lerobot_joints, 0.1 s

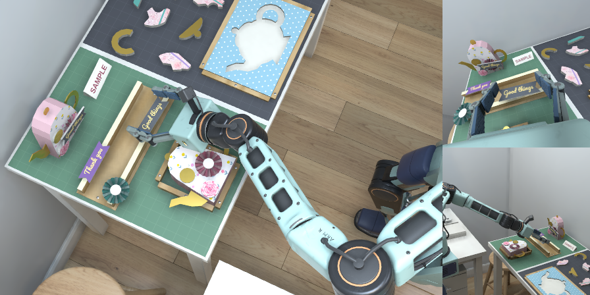R joints -60 91 -66 106 -17 -34 -82, 709 40 92, 83 -16 -54, -19 -98 0, 95. Torso joints 425. Camera 404 454 1251, 10 -31 -94, -95 -31 0
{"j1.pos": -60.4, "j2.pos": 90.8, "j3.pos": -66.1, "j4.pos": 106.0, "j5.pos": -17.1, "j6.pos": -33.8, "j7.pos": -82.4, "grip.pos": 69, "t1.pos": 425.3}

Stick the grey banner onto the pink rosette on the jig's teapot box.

{"j1.pos": -68.0, "j2.pos": 88.5, "j3.pos": -64.8, "j4.pos": 113.5, "j5.pos": -15.9, "j6.pos": -31.0, "j7.pos": -81.5, "grip.pos": 67, "t1.pos": 425.3}
